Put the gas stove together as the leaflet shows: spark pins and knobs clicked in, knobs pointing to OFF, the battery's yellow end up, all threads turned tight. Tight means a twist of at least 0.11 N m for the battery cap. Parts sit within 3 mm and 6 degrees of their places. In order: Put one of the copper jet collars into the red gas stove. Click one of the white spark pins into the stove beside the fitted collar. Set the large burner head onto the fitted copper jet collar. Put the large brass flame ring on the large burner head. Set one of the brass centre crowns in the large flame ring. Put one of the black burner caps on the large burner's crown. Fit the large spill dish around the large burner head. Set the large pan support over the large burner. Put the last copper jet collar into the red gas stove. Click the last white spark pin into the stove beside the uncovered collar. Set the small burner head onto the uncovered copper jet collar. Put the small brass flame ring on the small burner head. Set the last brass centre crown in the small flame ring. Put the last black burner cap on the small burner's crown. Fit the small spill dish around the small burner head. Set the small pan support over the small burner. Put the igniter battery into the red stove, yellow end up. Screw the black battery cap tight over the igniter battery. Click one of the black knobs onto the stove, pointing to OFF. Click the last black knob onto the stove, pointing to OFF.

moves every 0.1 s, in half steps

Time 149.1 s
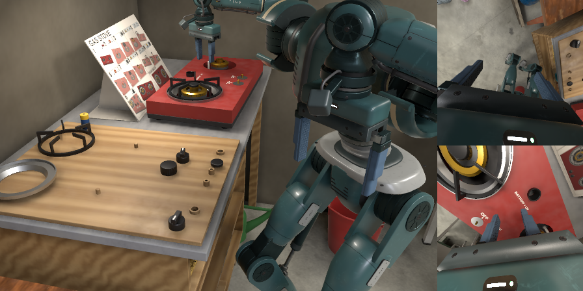C529 R488612603502600504424499565046e560563590 L541585373500600500435500576110e605551338

R474498389500502498500e477504506
R476498388502502498500e463502506
R478498388502502498500e457498507
R479500388
R482500389500502498500
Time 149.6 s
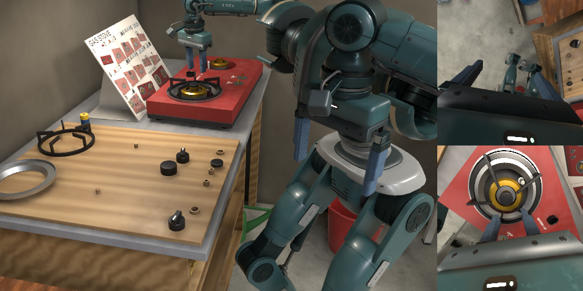C529 R481611574504600505425499566046e551563592 L541584373500600500435500576110e604552338

R486504389502504498500
R488504389502504498500
R492504388502502498500e414508496
R496506387502502498500e405512489
R498510387502502498500e398512482
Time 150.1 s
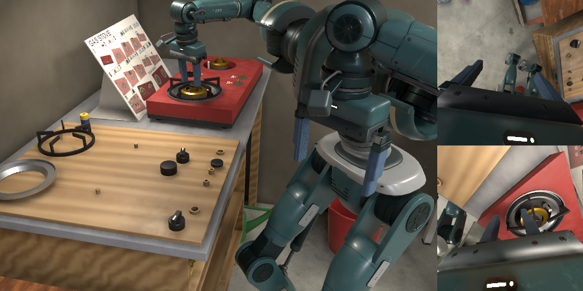C529 R479612544506599508426499568046e529563591 L541585373500600500435500576110e604552338

R502516388500504498500e396512473
R506522390500504498500
R511528393502502498500
R517532394502502498500
R523532395502502498500
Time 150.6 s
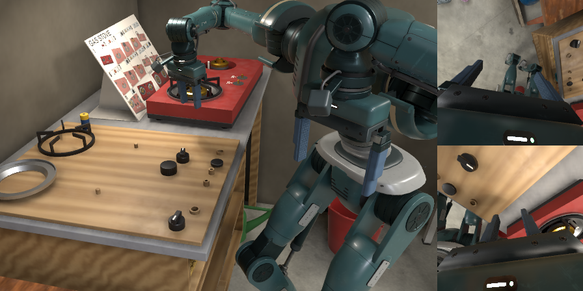C529 R480618515508599510428499569046e501567580 L541585373500600500435500576110e605552338

R529532396502502498500
R536534399500502498500
R543536402500502498500
R550540409500502498500e432530406
R553544414500502498500
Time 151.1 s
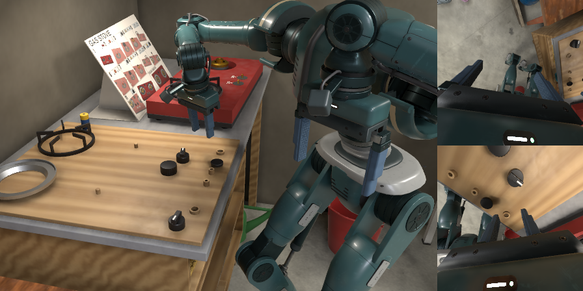C529 R489627491510599511429500570046e478575557 L541585373500600500435500576110e604552338

R544546434
R526544463500502498500
R510534486
hold
R500504500
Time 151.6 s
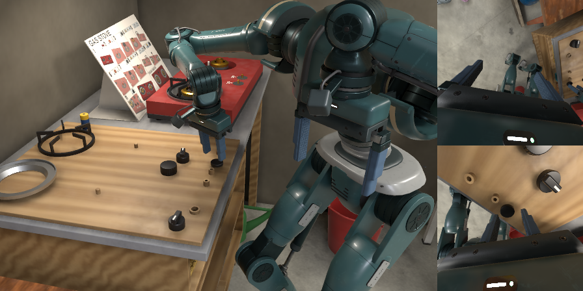C529 R497637479511599511430500571046e473582545 L541584373500600500435500576110e604552338

hold
hold
R506514497
R510528496
R510530498
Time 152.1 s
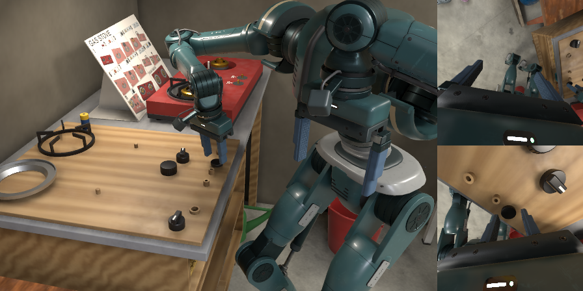C529 R498640479511599511430500571046e473583545 L541585373500600500435500576110e604552338

R506522501
R502512502
R500506500
hold
R500500500500500500460
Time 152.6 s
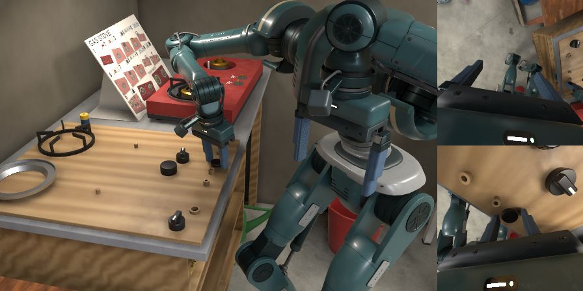C529 R499643479511599511430500571046e473585545 L541585373500600500435500576110e604552338

R500498500500500500460
R500498500500500500460
R500500500500500500466
hold
hold
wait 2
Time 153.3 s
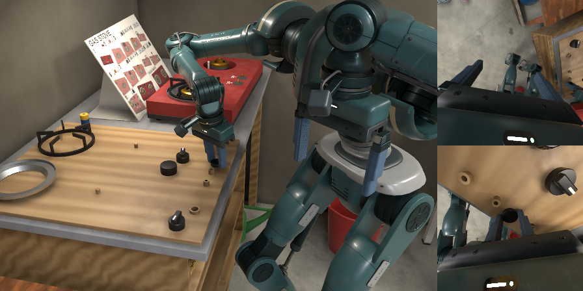C529 R499643479511599511430500571032e473585545 L541585373500600500435500576110e604552338

R498476502
R493452509
R477438534
R463436561
R454442580
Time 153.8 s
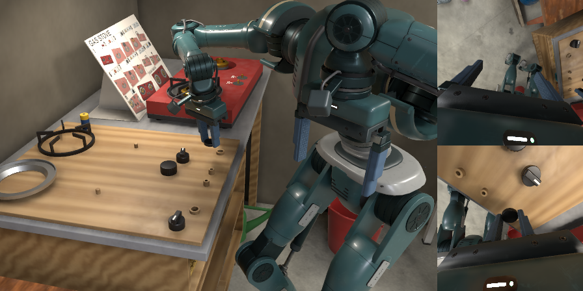C529 R493630488511599510430501571032e476578554 L541585373500600500435500576110e604552338

R454452589
R459458594
R464460599502500502500
R470460602
R477462605
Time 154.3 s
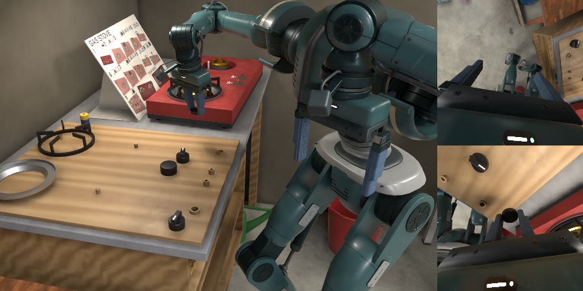C529 R484620511511599511430500571032e497569577 L541585373500600500435500576110e604552338

R483464606
R487466607
R492472609e602488542
R496478610
R500484611
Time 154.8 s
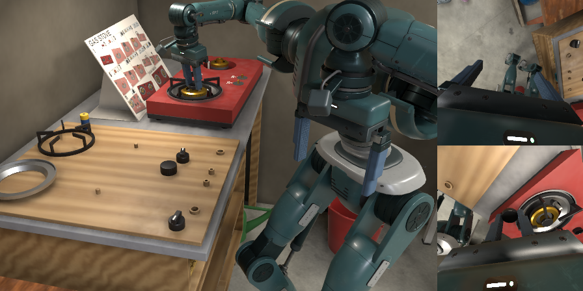C529 R482611543511599511430500571032e524564590 L541585373500600500435500576110e605552338

R502488613e596474515
R506492610e588462506
R508494612e581456499
R512496611e572472496
R514496611e560486494
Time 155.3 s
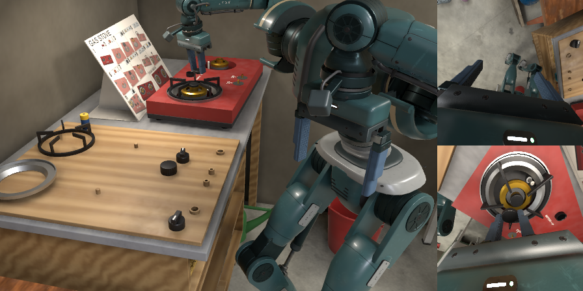C529 R484610572511599511430500571032e547556592 L541584373500600500435500576110e605552338

R517498613e550496494
R517500613e544500495
R518500611
R522500610
R524500610502498500500
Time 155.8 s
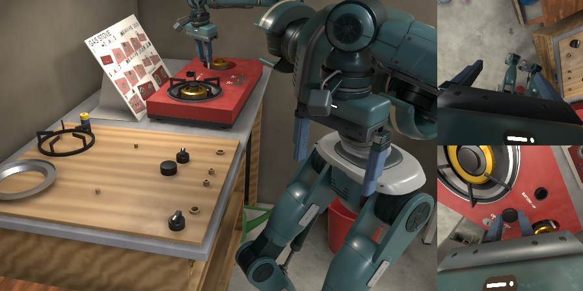C529 R489610599511599510430501571032e557555590 L541585373500600500435500576110e605552338

R524500610e512504498
R526500611e506506499
R526502609e494508503
R528504609
R528506609
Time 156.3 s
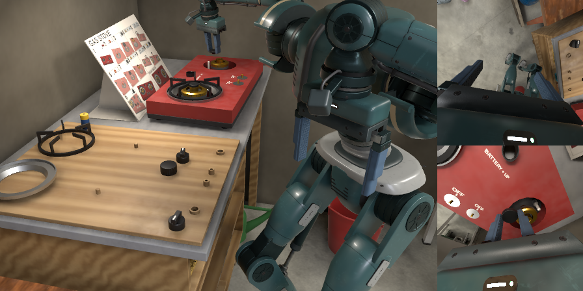C529 R496610628511599511429500571032e558556590 L541584373500600500435500576110e605552338

R527510605
R524516595
R517526566
R508532533
R500522510
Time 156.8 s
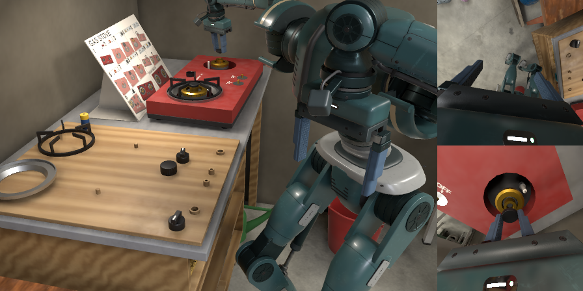C529 R502616649511599511429500571032e551559592 L541585373500600500435500576110e605552338

hold
hold
hold
R498510500
R498518500e500514500
R498520500
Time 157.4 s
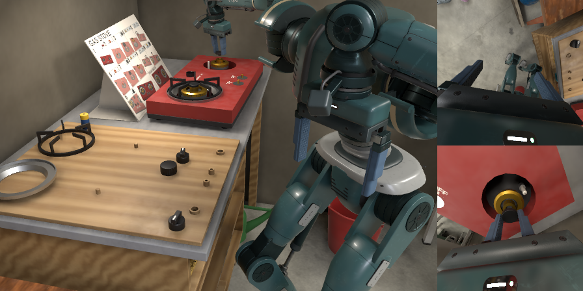C529 R502619649511599511429500571032e550560592 L541585373500600500435500576110e605552338

R500518498
R500516500
R500514500
R500512500
R500510500
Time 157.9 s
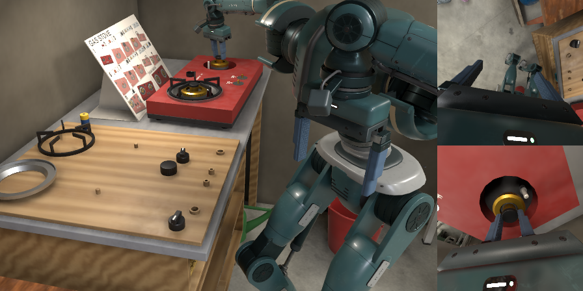C529 R502623649511599511429500571032e550562592 L541584373500600500435500576110e604552338

hold
R500502500
hold
hold
R500502500500500500511
hold
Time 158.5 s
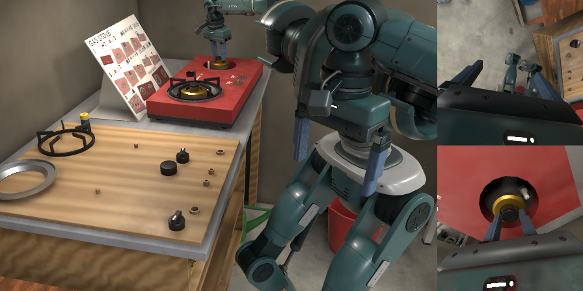C529 R502623649511599511429500571038e550562592 L541585373500600500435500576110e604552338

hold
hold
R500488498
R497468494
R488458476
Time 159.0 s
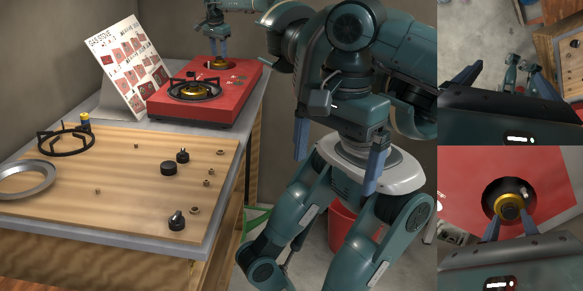C529 R501619648511599511429500571043e550561592 L541585373500600500435500576110e604552338

R471460444500496502500
R456470418500494502474e520490497
R452482405500492502500
R447490401501492504500
R447492399499490504500
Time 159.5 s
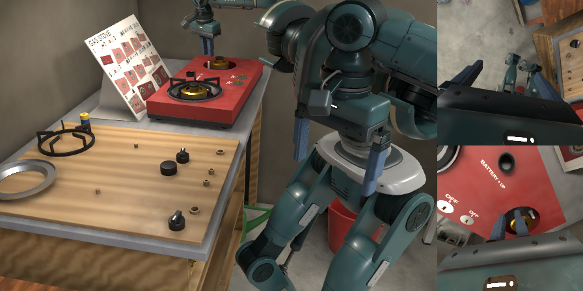C529 R491613628508599513425498567020e555557591 L541585373500600500435500576110e605552338

R447494397499488504500e490502502
R447496397499488504500e482504503
R445496400499488504500e476506504
R445496400499488504500e462504504
R447498399499488504500e460508505
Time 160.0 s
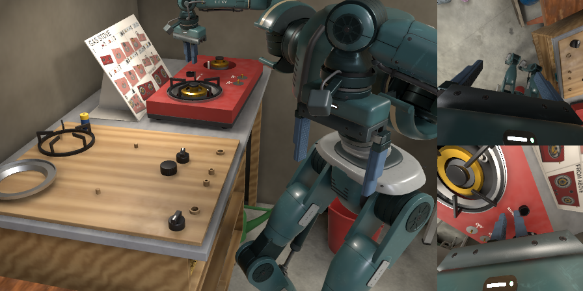C529 R476612601503599514419495558017e549558592 L541585373500600500435500576110e604552338

R447500399499486504500
R445500400499484506500
R445502398499484506500
R447502397499486504500
R447502399499486504500e426514492
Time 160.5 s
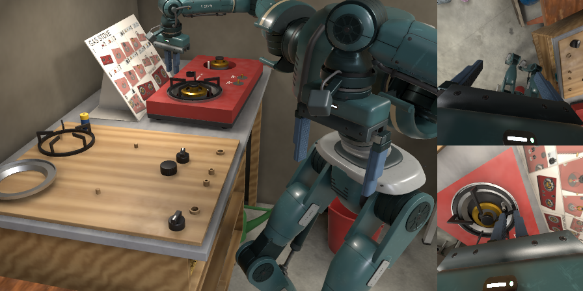C529 R460612572497599513412491546017e534559592 L541585373500600500435500576110e605552338

R447502399499484504500e423518488
R447504399499484506500e422522484
R447506399499484506500
R447510399499484506500
R445514400497484507500
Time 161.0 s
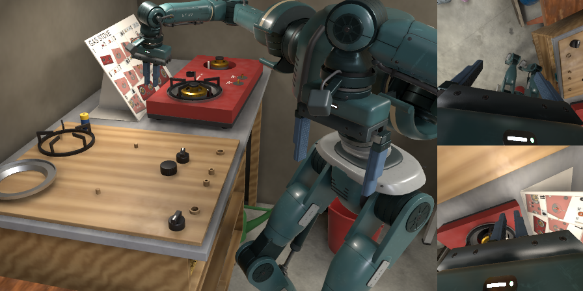C529 R446613545490599512406486532017e512564586 L541585373500600500435500576110e604552338

R447516397497484505500
R447516399499484504500
R447518399499484506500
R447518399497484507500
R447518399497486507500
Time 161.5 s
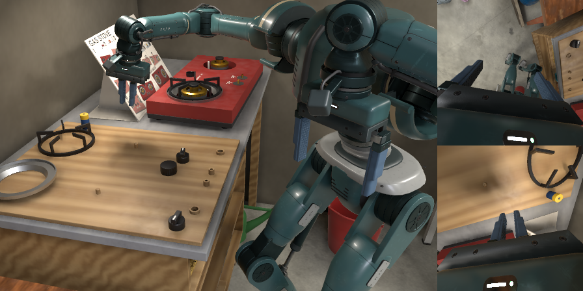C529 R432618518484598508403483519017e490571572 L541585373500600500435500576110e604552338

R447518399497486505500e433518428
R447518399499486504500e439510425
R447516399499486506500e444512420
R449518399497486507500
R449520401497488505500
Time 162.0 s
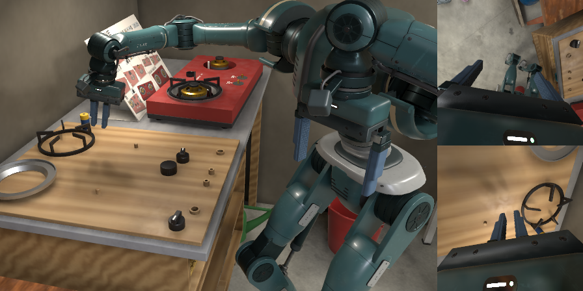C529 R419622494479598505403479508017e474575551 L541584373500600500435500576110e605552338

R447520401497488505500
R447518399497488505500
R447518399499490504500
R447522401499490504500
R450528405497490505500
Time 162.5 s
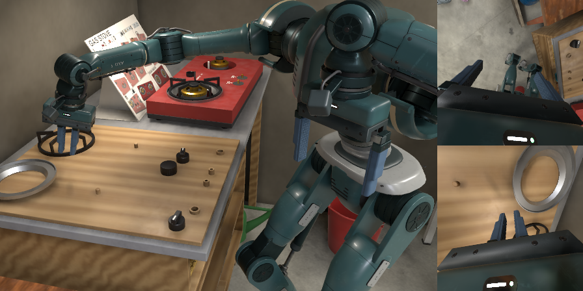C529 R404628465476597501403476498017e466578524 L541585373500600500435500576110e605552338

R461534425
R474538456498496502500
R487532482
hold
hold
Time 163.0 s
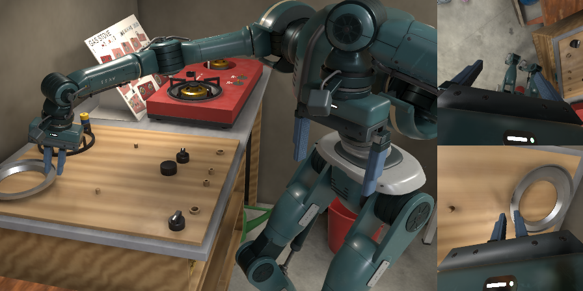C529 R399635456475597499403475495017e466580509 L541585373500600500435500576110e605552338

R500500500
hold
R497506505
R494514513
R491522518
R490526516
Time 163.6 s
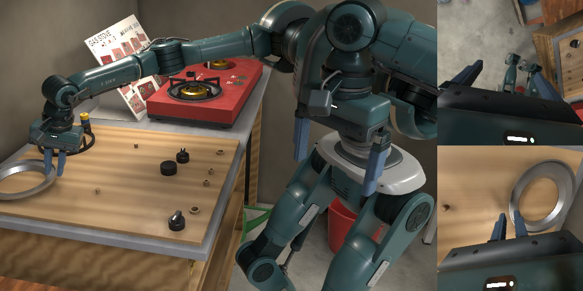C529 R398638458475597499403475495017e466581510 L541585373500600500435500576110e605552338

R491524510
R494520503
R496514499
hold
R500506500500498500483
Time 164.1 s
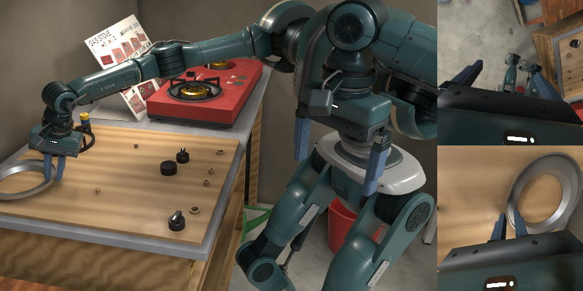C529 R397641459475597499403475496017e467583509 L541584373500600500435500576110e605552338

hold
hold
hold
hold
hold
